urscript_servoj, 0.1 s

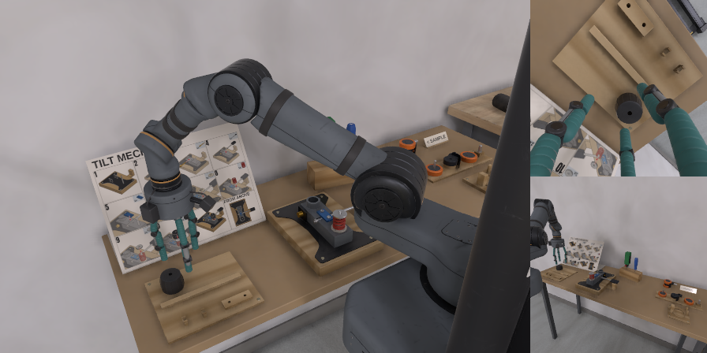R joints -15 -22 55 76 -16 57 -66, 569 317 96, -1 -1 -100, -100 2 1, 73. Torso joints 827. Base. Camera -222 477 772, 77 -38 -52, -47 -88 -5
servoj([-0.2677, -0.3911, 0.9624, 1.3314, -0.2716, 1.0025, -1.1594])
rq_move(109)
set_torso([0.827])
set_base([0.000, 0.000, 0.0000])

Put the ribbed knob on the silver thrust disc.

servoj([-0.3280, -0.3548, 1.0387, 1.1810, -0.2936, 1.0767, -1.1849])
